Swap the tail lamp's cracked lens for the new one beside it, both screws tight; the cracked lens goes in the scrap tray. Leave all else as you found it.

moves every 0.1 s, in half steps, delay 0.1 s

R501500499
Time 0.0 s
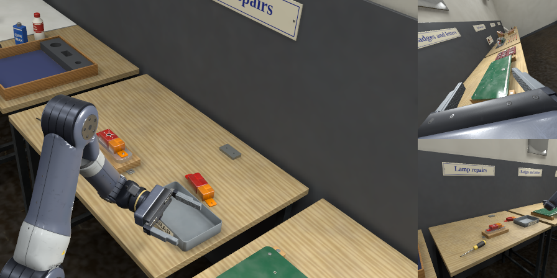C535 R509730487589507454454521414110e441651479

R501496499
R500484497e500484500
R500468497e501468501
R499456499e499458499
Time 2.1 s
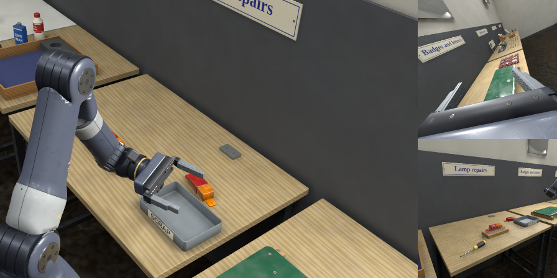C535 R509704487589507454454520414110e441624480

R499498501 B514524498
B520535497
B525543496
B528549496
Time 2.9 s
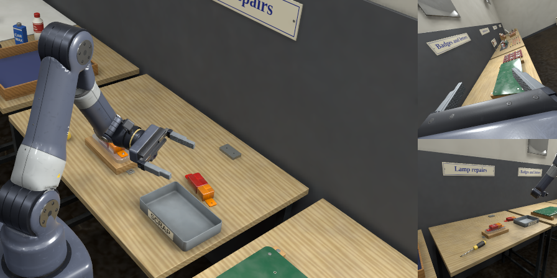C535 R500703524588507452452521415110e432624521

B523540497
B518532497
B513522498
B506511499
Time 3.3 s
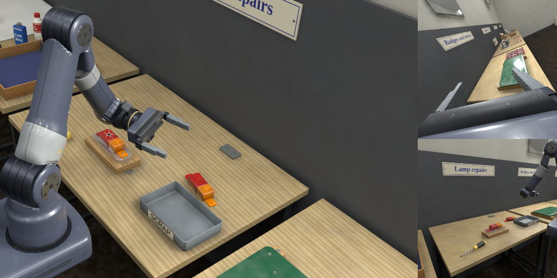C535 R497703542587507452451520415110e429624537

B505507499
B512512498
B523523496
B531533495
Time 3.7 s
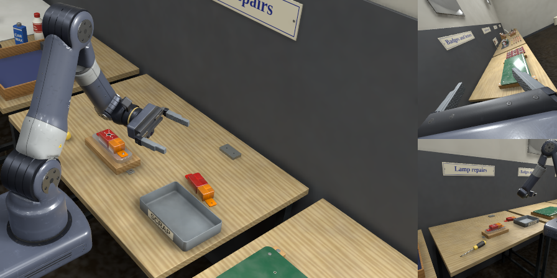C535 R497703547587507451451521415110e430624544

B537540494
B539541494
B536537494
B530532494
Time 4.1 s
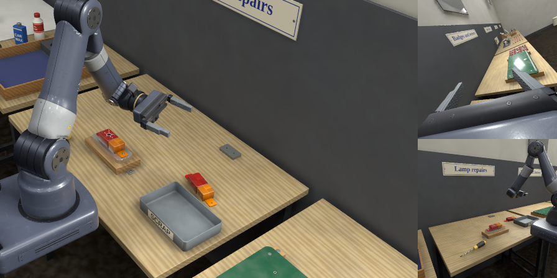C535 R499703570586507450449520416110e432624568

B521522496
B512512498
hold
hold
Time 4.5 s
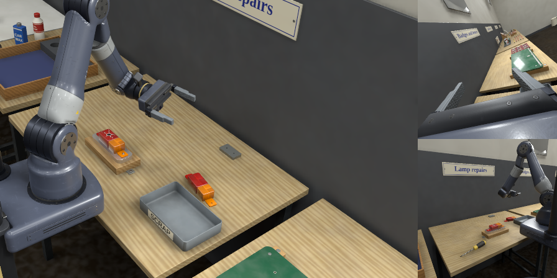C535 R500703580586507449448520417110e433624576

hold
hold
hold
hold
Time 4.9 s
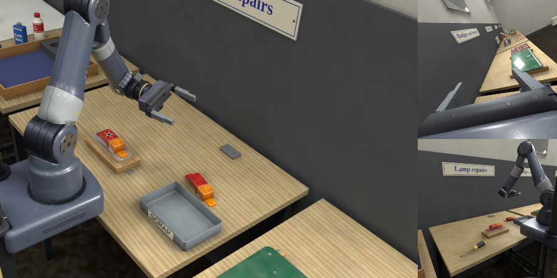C535 R500703580586507449448520417110e433624576

R498500499503500500500
R488508506514500501500
R475520513529502502495
R450534525555508505500
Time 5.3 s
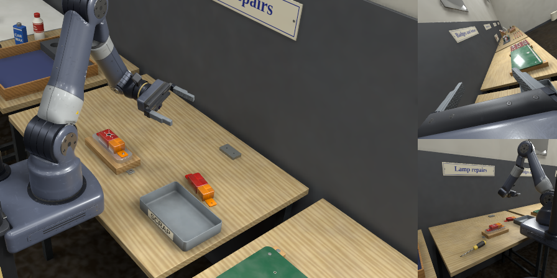C535 R497706581585513449448529420106e431623576

R432548538576514506495
R418556547588522508500
R415560548588528510496
R414560549587536512500
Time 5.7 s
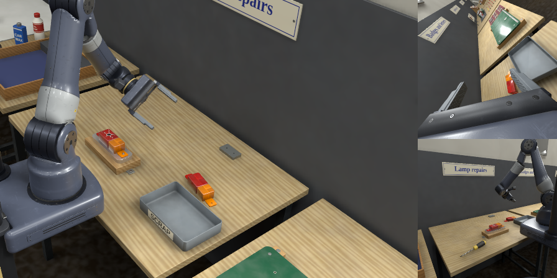C535 R481717591576547456436565459097e423620572

R412560551585544515496
R411558552582550518500
R409558551577554522496
R409556551572560525500
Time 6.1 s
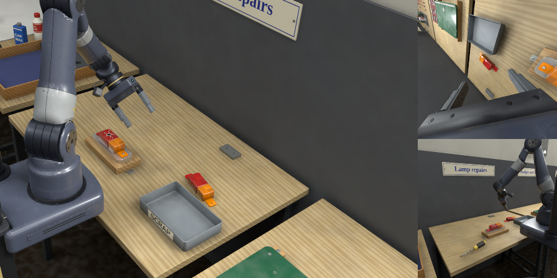C535 R459732604552581473427558535089e419618569

R408554553566564529496
R408554553559568531500
R408552553553572536496
R408550553548574540500
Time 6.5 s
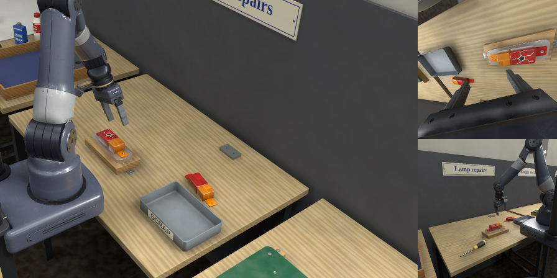C535 R438744617521598493452516586081e418618570

R411548552542572543497
R418544547532566543500
R428536540524560541500
R435532535518554539500
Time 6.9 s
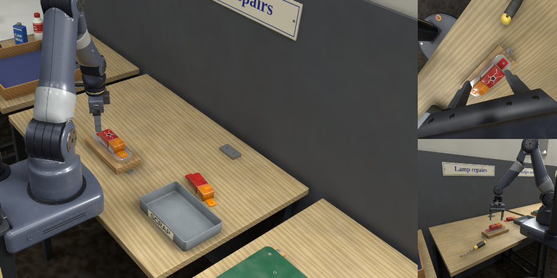C535 R422752626495599511494489599078e418621576

R445526531513544535496
R452524529510538533500
R458522525508536532500
R460520522507532531500
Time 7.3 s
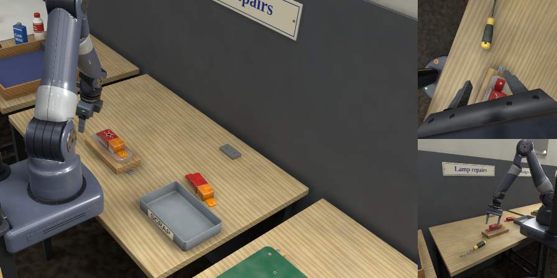C535 R411757633476594523528484595074e419626583

R458518521504530531496
R457520522503530532500
R455522526503530532500
R455528528501530531500
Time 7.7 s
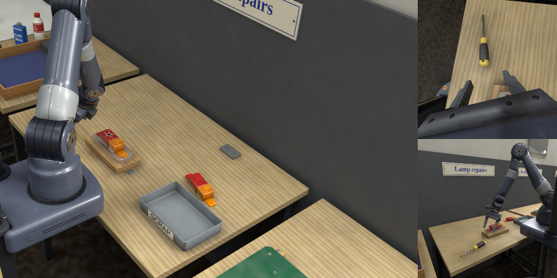C535 R402762638462587532552491585070e420632592

R455532528499526527500
R467528523501516518500
R481520511501506508500
R493510502
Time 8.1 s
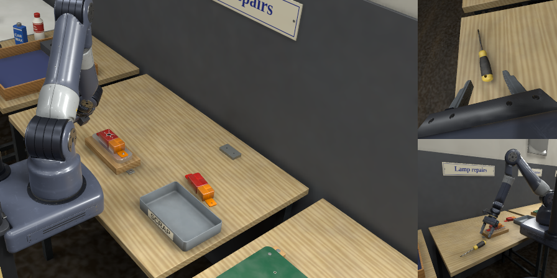C535 R395769643455581537563500578070e419639600

hold
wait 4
R501496496
hold
hold
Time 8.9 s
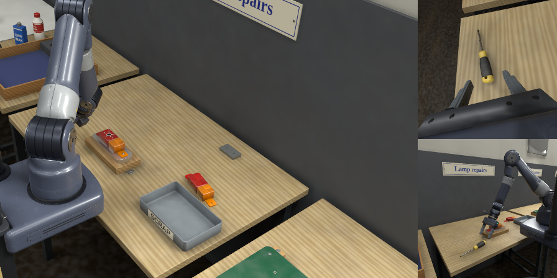C535 R394769643454581537563500578070e418639600

hold
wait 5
R500508497500502500500
R498520496500504500500
R493536499500504500500
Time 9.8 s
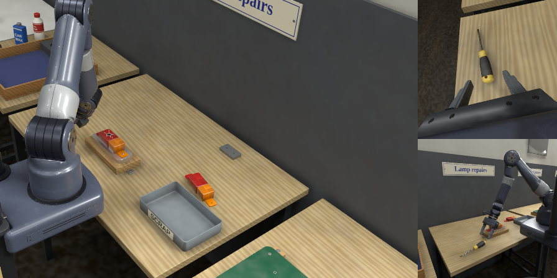C535 R394772643455581538564500577070e418641602

R486544505500504500500
R483542509
R483536512
R487524510
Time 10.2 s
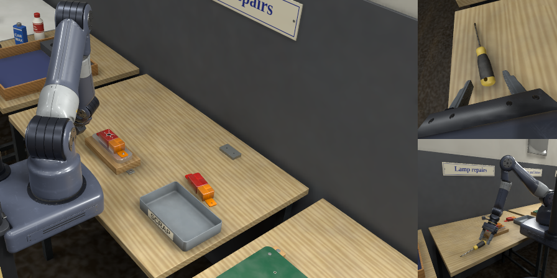C535 R390781646456581538565500576070e415649609

R492514504
R496506502
hold
hold
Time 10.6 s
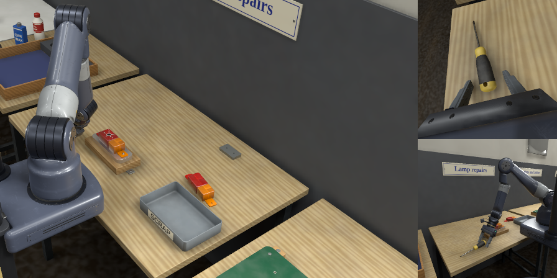C535 R389782646456581538565500576070e414651610

R500498497500500500460
R500498497500500500460
R501498498500500500460
R501498498500500500460
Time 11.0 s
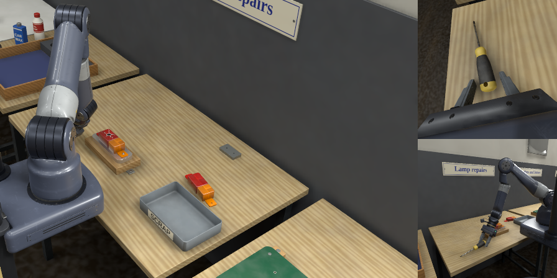C535 R389782646456581538565500576046e414651610

R501498498502500501460
R500500497502500501463
hold
hold
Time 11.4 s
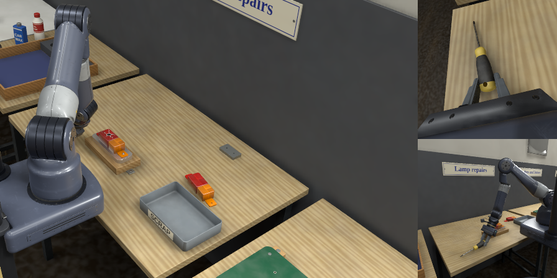C535 R389782646455581539565500576033e415651610

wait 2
R502482497497500500500
R506464492496502499500
R514448485491504498500
R521442476484504498500
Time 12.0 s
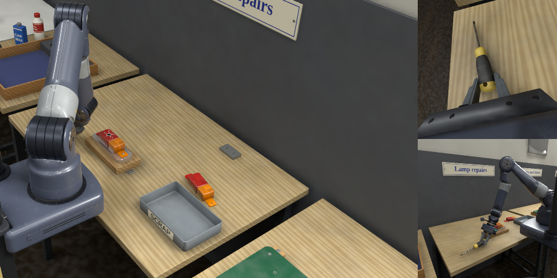C535 R391776645456583536566502575033e415645605

R528446471480506500500
R532454469478508498500
R531462466477508497500
R535464461472508496500
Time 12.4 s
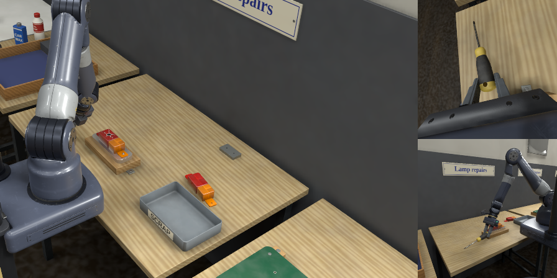C535 R396766639459587526570511571033e418634595

R542462456469510494500
R549460450466514491500
R562458437457516490500
R575454424450520486500
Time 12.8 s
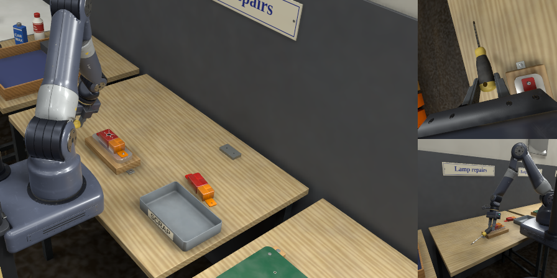C535 R406758629465593507577524560033e421627586

R583450415444524481500
R590450408440524476500
R594450406438524472500
R590450408442524470500
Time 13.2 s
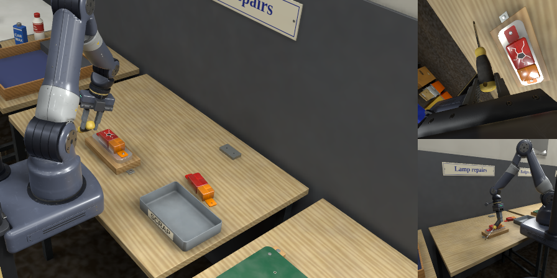C535 R427746608479592468591531529033e425624579

R590450408442522467500
R588454409443520466500
R581464419449518468500
R572480427455514470500
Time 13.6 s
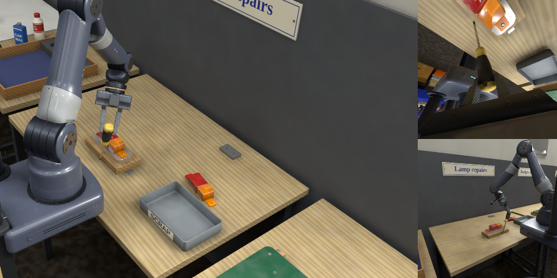C535 R444737591491578438599516506033e430625580

R553506445467510477500
R533526465478506483500
R514528483
R505520494497500498500
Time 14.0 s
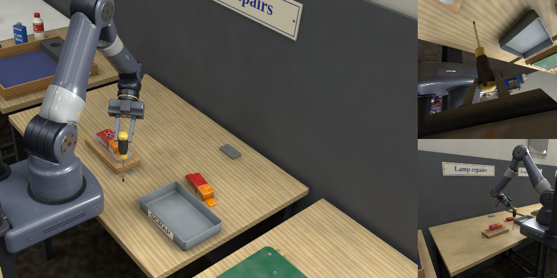C535 R454739581498563422600500498033e436630586

R501516498
R500516497
hold
hold
R500518497510500500504
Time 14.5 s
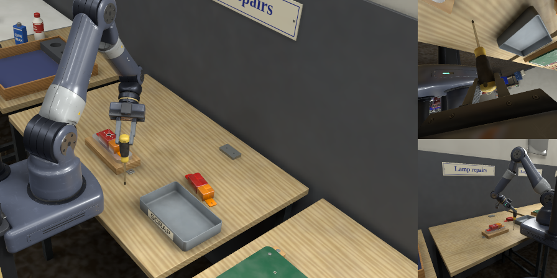C535 R454739581498562422600500498032e436631587

R498518499517500501500
R498518499527500501504
R500518500537500501500
R500518500543502500500
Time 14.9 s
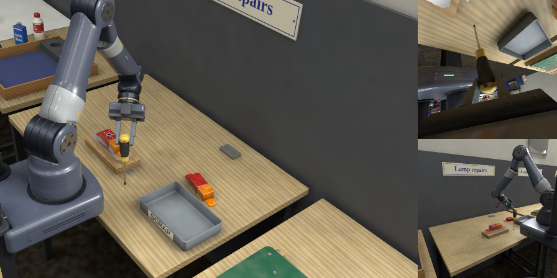C535 R454740581499574433600500498033e434626579

R499516502546502500500
R498516503546500500500
R499514502546500500500
R500514503544500502500
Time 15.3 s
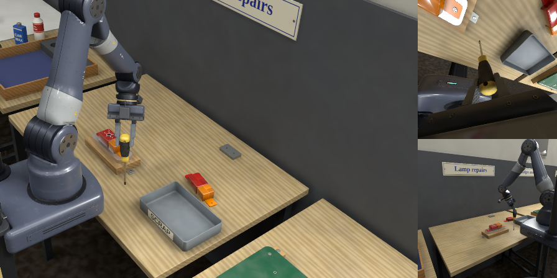C535 R454742582500591457600499498032e430618564

R500514503544500502504
R500512503544500499500
R500512503540500498500
R502510504530500498500
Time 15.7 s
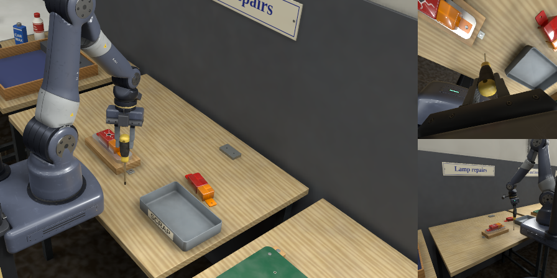C535 R454743582499599487600501497032e426614552

R502510504521500499500
R502508501511500499500
R500508500
hold
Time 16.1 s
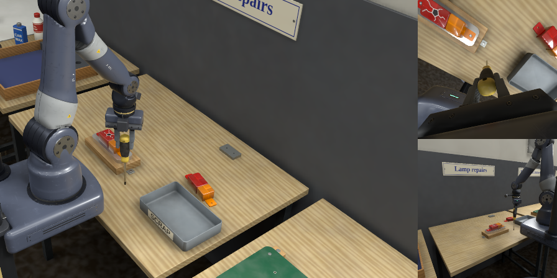C535 R454743583499600499600501497032e425613550

hold
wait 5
R500494503501498498490
R497476510501496498500
R491450531503488500500
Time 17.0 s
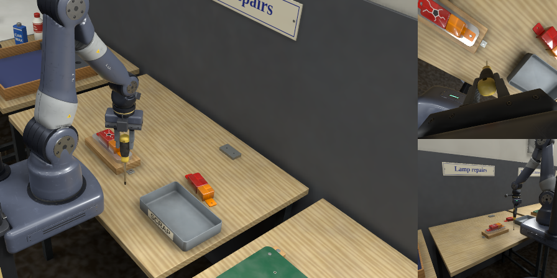C535 R454742583500600499600500498031e423613548

R486434550502480501500
R480430568500474500500
R477434581500470500500
R476446583502470501500
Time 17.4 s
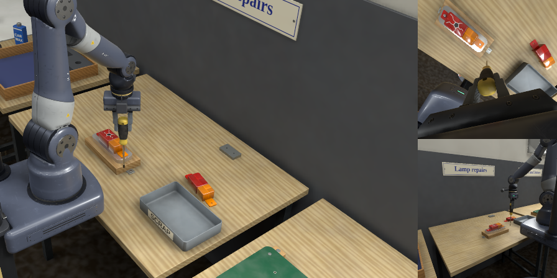C535 R451728596501600500599499514031e418612544

R481460574500474503500
R488482549502482501500
R494500524502492501500
R499506504
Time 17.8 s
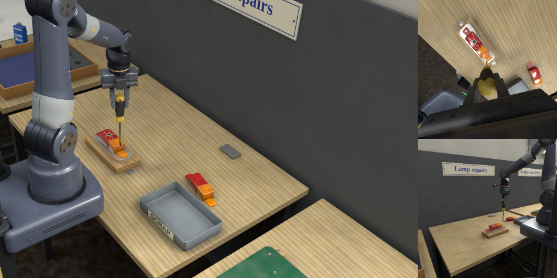C535 R447722609500600500595500530031e419612549

hold
hold
hold
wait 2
R500498500500498500500
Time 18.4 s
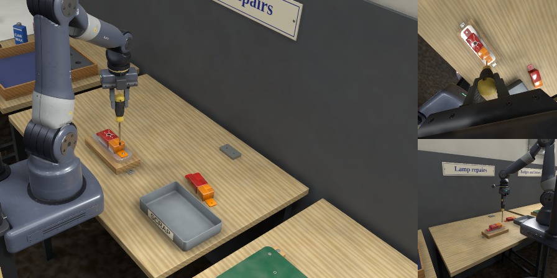C535 R447723610500600500595500531031e419613549

hold
R500500497
R501502496500508500500
R502506497500520500500
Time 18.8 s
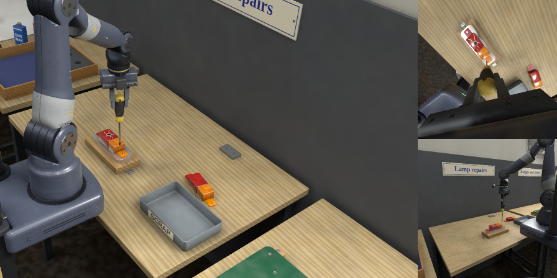C535 R447723609500600500596500529031e419613549

R507514498500540500500
R509526495500566500500
R511532493500572500500
R508528493501552498500
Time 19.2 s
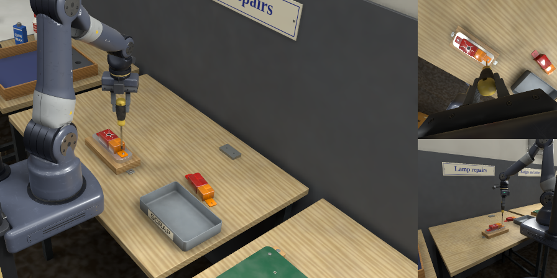C535 R449728609500600500599500488031e421613552

R505522496501530498500
R501514498
R501508498498482499500
R503506500500434497500
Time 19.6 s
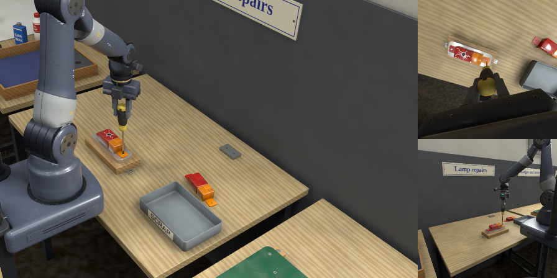C535 R449731609500600500598500480031e422614554

R504506501498400499500
R504506501498390499500
R503506500501388498500
R502506501501388498500
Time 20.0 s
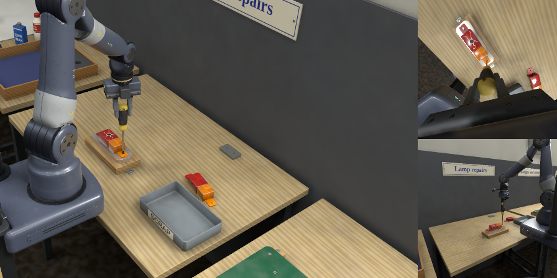C535 R450731609500600500584500555031e422614554

R502506501498388499500
R500504503498388499500
R500504500500388500500
R500504500500386500500
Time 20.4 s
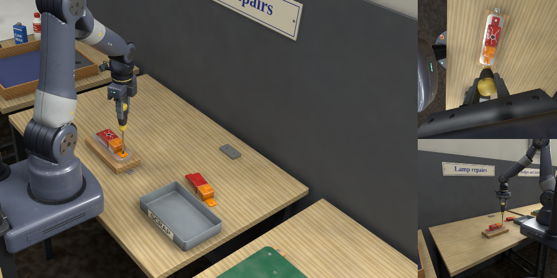C535 R450731610501600500516500599031e422614555

R497504500500386500500
R497504500498388499500
R497504500498390499500
R497504498498390499500
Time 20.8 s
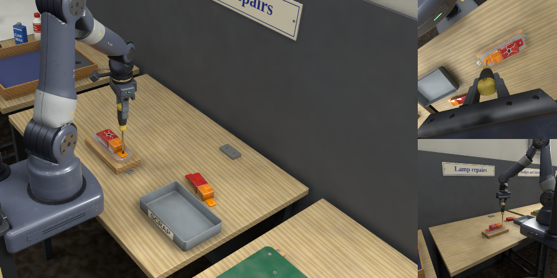C535 R449731610501600500429500571031e422614555

R497504498498386499500
R498504496498386499500
R498504496498388499500
R498504496498388499500
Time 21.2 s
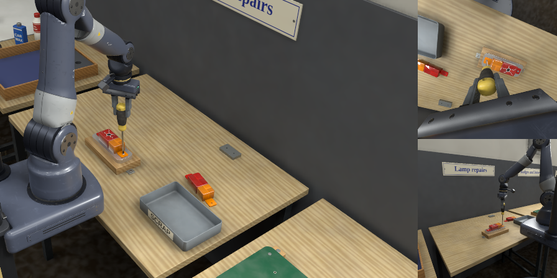C535 R449731610500600501400500506031e422614555

R498504496498386499500
R499504494498386499500
R499504494498386499500
R499504494498388499500
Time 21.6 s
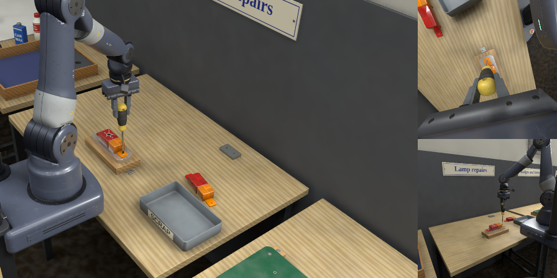C535 R448731610500600501438500422031e422614554

R501504493498388499500
R502504494500388497500
R502504494500388497500
R504504495500390497500
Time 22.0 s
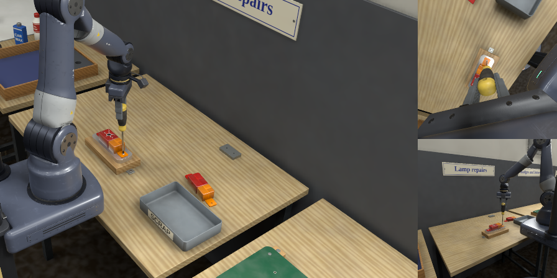C535 R448731609500600500505500400031e421614554

R504504495500386497500
R505504496500386497500
R504506498500408497500
R502506497500454497500
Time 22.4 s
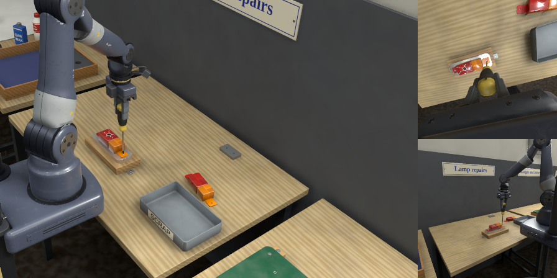C535 R449731609500600500576500435031e422614554

hold
hold
hold
R501496498
R501488498498506499500
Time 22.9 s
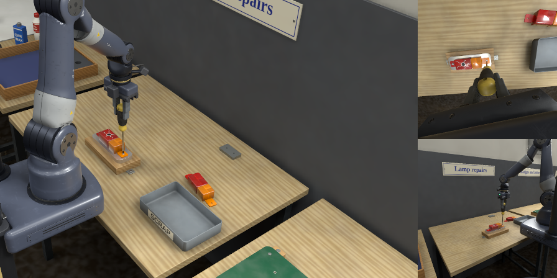C535 R449730609500600500577500436031e421614554

R501488498500548500500
R498492499500592500500
R497498500500612500500
R499500502502614501500
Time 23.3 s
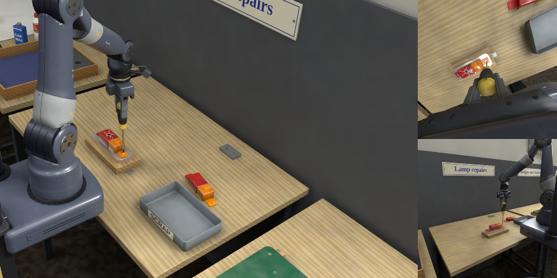C535 R449729609501600500531499405031e421613553

R499500502502614501500
R499498502500618500500
R500498503500616500500
R500498503502616501500
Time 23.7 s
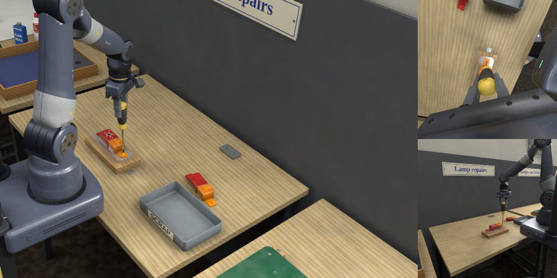C535 R448729610501600500438500422031e421614553

R502498501502614501500
R502498501500614500500
R502500501500616500500
R503500500502616501500
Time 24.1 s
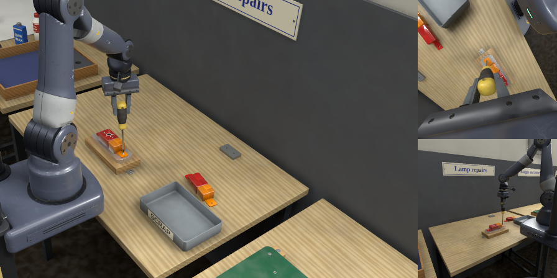C535 R449729610501600500400501498031e421614554

R504498498502614501500
R504498498502616501500
R504500498500616500500
R504500498500616500500
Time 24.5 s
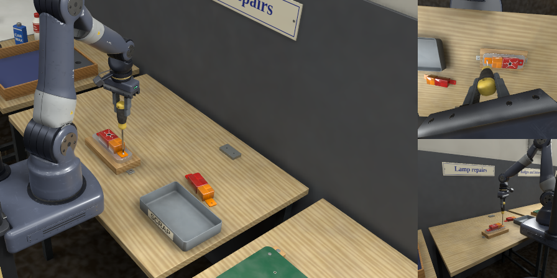C535 R450729610501600500435501576031e421614554

R504498498502616501500
R502498497502616501500
R502500494502614501500
R502500494500616500500
